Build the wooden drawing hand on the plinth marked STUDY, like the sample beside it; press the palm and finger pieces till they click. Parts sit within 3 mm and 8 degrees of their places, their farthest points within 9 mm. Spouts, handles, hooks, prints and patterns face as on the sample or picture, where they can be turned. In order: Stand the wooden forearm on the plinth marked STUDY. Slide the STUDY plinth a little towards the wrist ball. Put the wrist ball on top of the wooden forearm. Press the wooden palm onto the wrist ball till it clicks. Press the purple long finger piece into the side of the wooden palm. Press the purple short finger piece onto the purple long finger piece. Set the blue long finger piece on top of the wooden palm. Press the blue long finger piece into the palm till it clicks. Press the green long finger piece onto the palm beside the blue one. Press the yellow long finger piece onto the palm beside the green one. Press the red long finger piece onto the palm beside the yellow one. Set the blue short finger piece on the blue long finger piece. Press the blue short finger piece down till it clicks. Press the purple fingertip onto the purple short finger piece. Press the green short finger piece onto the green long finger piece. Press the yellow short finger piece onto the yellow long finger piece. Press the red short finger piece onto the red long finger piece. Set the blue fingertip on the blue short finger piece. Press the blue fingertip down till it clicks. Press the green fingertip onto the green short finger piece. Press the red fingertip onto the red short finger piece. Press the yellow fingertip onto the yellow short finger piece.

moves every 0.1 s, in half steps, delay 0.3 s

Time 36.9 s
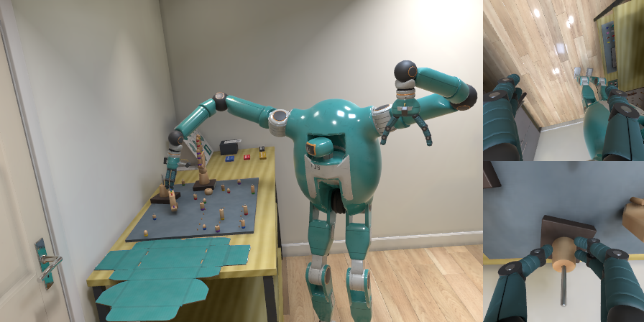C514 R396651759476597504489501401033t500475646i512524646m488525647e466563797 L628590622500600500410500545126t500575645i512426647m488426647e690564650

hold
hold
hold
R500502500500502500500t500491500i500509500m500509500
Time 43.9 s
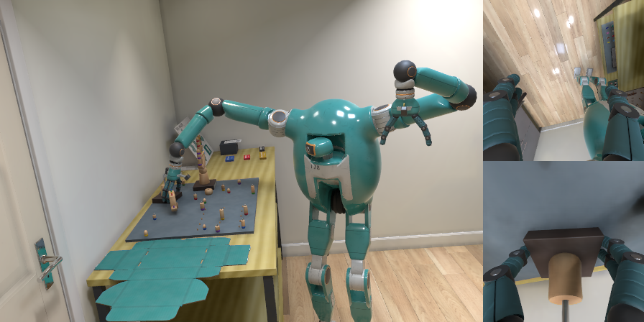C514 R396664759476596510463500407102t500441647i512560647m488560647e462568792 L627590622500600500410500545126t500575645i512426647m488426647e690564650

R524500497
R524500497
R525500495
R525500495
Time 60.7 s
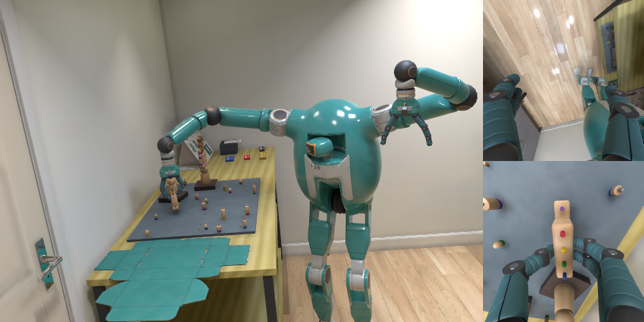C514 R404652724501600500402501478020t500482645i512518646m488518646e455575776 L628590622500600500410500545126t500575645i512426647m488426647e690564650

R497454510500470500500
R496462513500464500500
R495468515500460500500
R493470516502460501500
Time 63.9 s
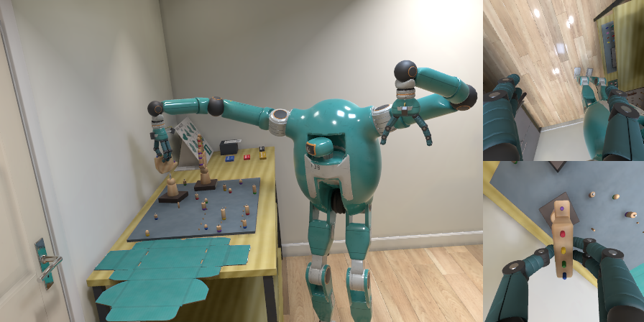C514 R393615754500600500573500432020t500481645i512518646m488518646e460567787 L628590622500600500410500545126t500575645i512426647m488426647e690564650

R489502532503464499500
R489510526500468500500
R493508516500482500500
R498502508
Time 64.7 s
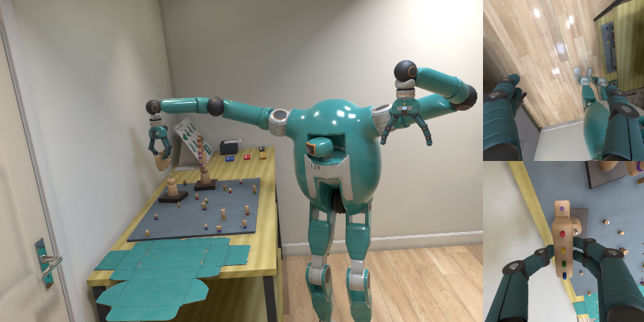C514 R389615764500600500594500466020t500481645i512518646m488518646e460567787 L628590622499600500410500545126t500575645i512426647m488426647e690564650

R529506488
R527506488498502499500
R522510490
R515514494498504499500
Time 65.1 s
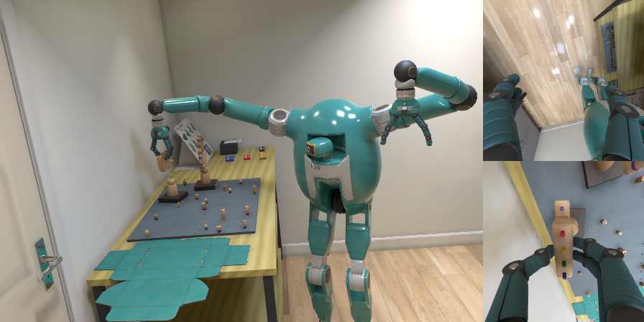C514 R393616762500600500594500466020t500481645i512518646m488518646e462565791 L628590623500600500410500545126t500575645i512426647m488426647e690564650

R507514498
R503514499499504497500
R501514498
R498512499
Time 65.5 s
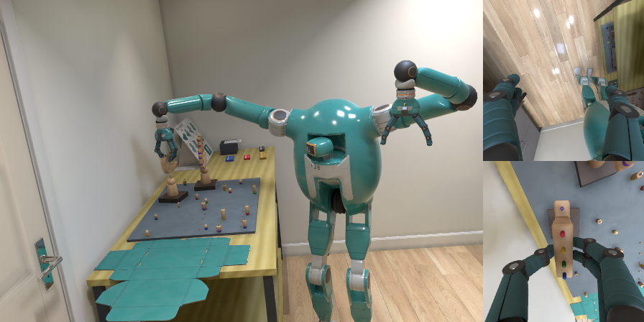C514 R397619761500600499593500463020t500481645i512518646m488518646e464563794 L628590622500600500410500545126t500575645i512426647m488426647e690564650

R500510500
R500508500
hold
hold
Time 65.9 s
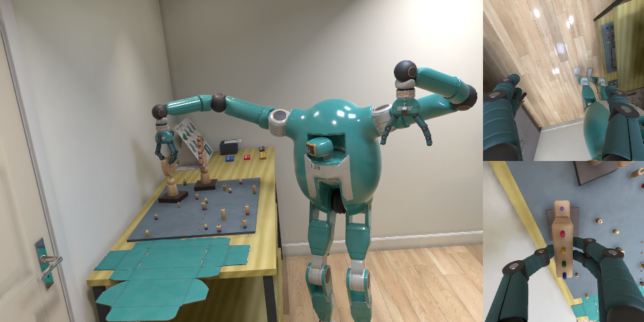C514 R397622760501600499593498462020t500481645i512518646m488518646e464563793 L628590622500600500410500545126t500575645i512426647m488426647e690564650

hold
R500506500
R500514500
R502520501
R500522500
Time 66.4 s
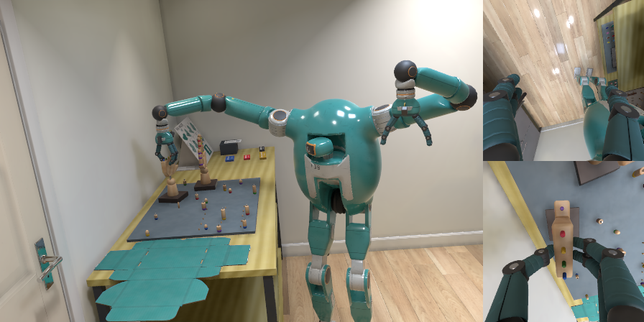C514 R396623760501600499593499462020t500481645i512518646m488518646e464564793 L628590622499600500410500545126t500575645i512426647m488426647e690564650

R499520502
R500520500
R500518500
R500522500t500521491i500483494m500483494
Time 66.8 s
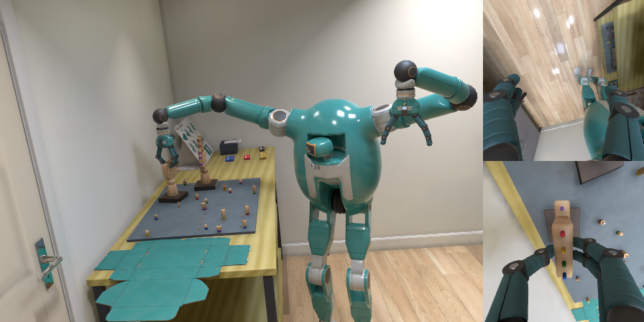C514 R396627760501600499593499462020t500481645i512518646m488518646e464564793 L628590622499600500410500545126t500575645i512426647m488426647e690564650

R500522500t500524489i500480493m500481493
Rt500527487i500479492m500479492
R499520497t500528486i500478491
hold
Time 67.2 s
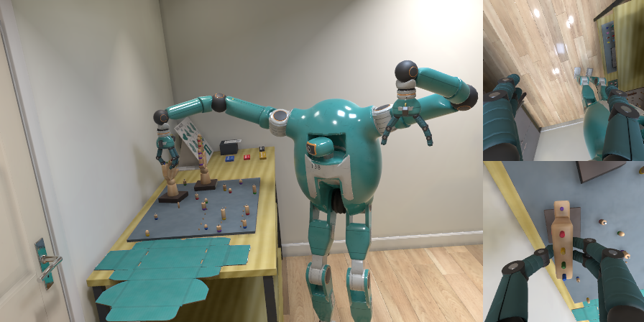C514 R397628761500600498592499462019t500481645i512518646m488518645e464564794 L628590622499600500410499545126t500575645i512426647m488426647e690564650

R501518498
R500508500
R500500500t500521490i500483494m500484494
R500500500t500508497i500494498m500494498
Rt500499500i500501500m500501500
Rt500498500i500502500m500502500
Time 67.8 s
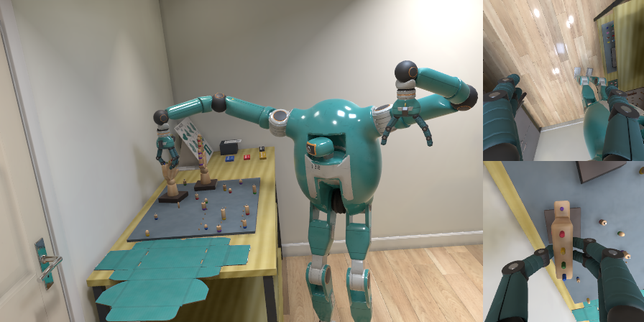C514 R397628761501600499592499462019t500482644i512518646m488518645e464564793 L628591622500600500410500545126t500575645i512426647m488426647e690564650

Rt500497500i500503500m500503500
Rt500497500i500503500m500503500
R500500500
Rt500498500i500503500m500503500
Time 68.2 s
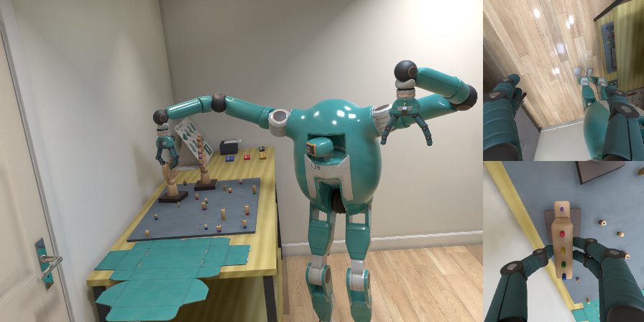C514 R397628761501600499593499462025t500479645i512521646m488520646e464564794 L628590622499600500410500545126t500575645i512426647m488426647e690564650

Rt500498500
Rt500498500i500502500m500502500
Rt500498501m500502501
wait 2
R503478499t500498500i500502500m500501500
R506454494500498500500t500503500i500497500m500496500
R521440475501496503500t500508498i500495499m500494499
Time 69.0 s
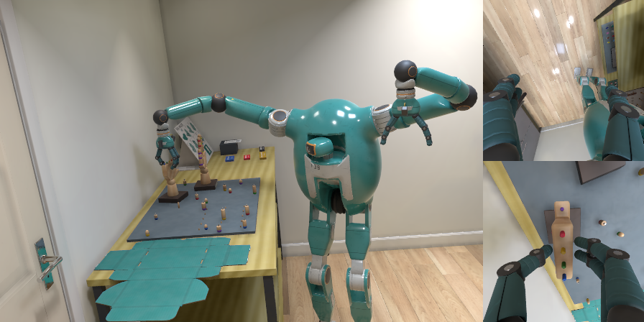C514 R397628761501600499593499462034t500474646i512525646m488525647e464564794 L628590622499600500410500545126t500575645i512426647m488426647e690564650

R538442454501496503500t500503500i500498500m500497500
R554464438500494500500t500509497i500494498m500493498
R561494427500492500500t500499501i500500501m500501500
R565518422500492500500t500498501
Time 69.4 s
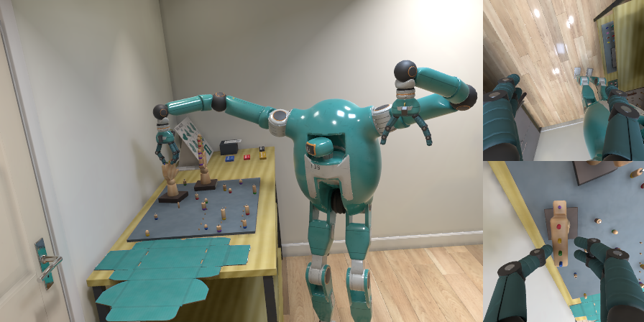C514 R400618757500600499593500464027t500478645i512522646m488522646e465561795 L628590623500600500410500545126t500575645i512426647m488426647e690564650

R565532422500492500500m500503501
R562542426501492498500
R559550429499490497500
R556556432498490499500
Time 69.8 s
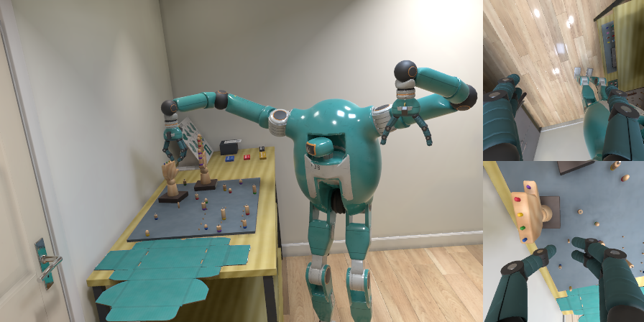C514 R413617742499600500595500469026t500478645i512522647m488521646e466561796 L628590622500600500410500545126t500575645i512426647m488426647e690564650

R555562436500492500500
R551570441500492500500
R547576446500492500500
R538580455498492499500
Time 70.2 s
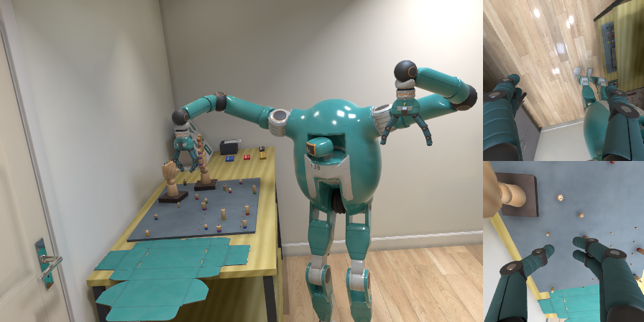C514 R426628727500600500597500476028t500477646i512522647m488522647e463564791 L628590622500600500410500545126t500575645i512426647m488426647e690564650

R530580466498494499500
R519566479
R509548490500498500500
R501524498
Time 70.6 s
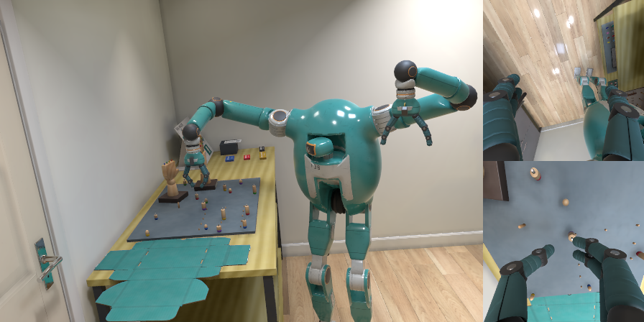C514 R435645716500600500598500481028t500477646i512522647m488522647e458570785 L628590622500600500410500545126t500575645i512426647m488426647e690564650

R500508500
hold
hold
R500514500
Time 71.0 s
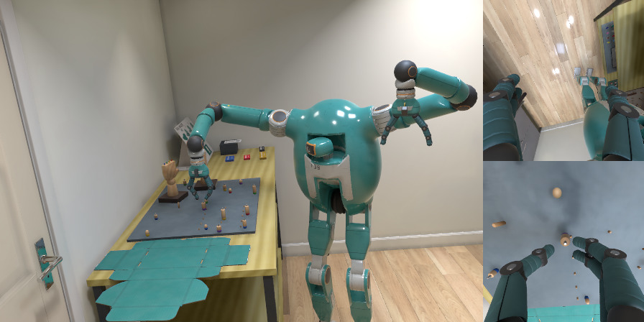C514 R437653714500600500598500482028t500477646i512522647m488522647e457572783 L628590622499600500410500545126t500575645i512426647m488426647e690564650

R500526500
R500532500
R500530500
R502526501
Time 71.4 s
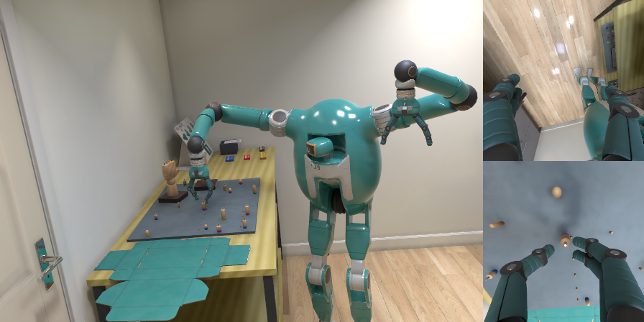C514 R437656714500600500598500482028t500477646i512522647m488522647e457573783 L628590622499600500410500545126t500575645i512426647m488426647e690564650

R500518500
R500510500
hold
hold
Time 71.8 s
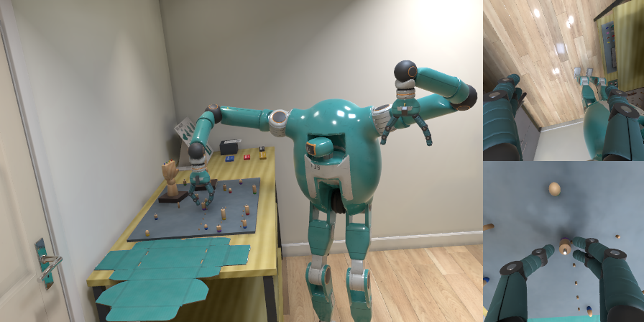C514 R437661714500600500598500482028t500477646i512522647m488522647e456575782 L628590622499600500410500545126t500575645i512426647m488426647e690564650

Rt500504500i500495500m500496500
Rt500508500i500492500m500492500
Rt500504499i500497499m500497499
Rt500503500i500497500m500498500
Rt500505500i500495500m500495500
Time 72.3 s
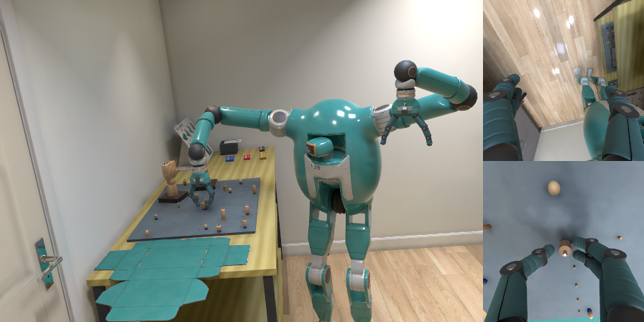C514 R437662714500600500598500482024t500479646i512520647m488520647e456576781 L628590622499600500410500545126t500575645i512426647m488426647e690564650

Rt500504500i500496500m500496500
Rt500504500i500495500m500495500
Rt500502499i500499499m500499499
Rt500505498i500497499m500497499
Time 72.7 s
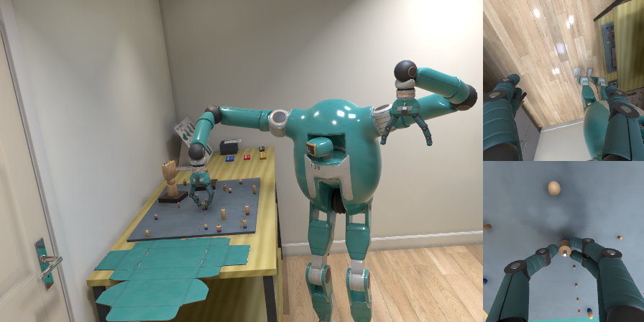C514 R437662714500600500598500482013t500485645i512515647m488515647e456576781 L628590622499600500410500545126t500575645i512426647m488426647e690564650

Rt500508497i500495498m500495498
Rt500508497i500494498m500494498
Rt500508497i500494498m500493498
Ri500494498
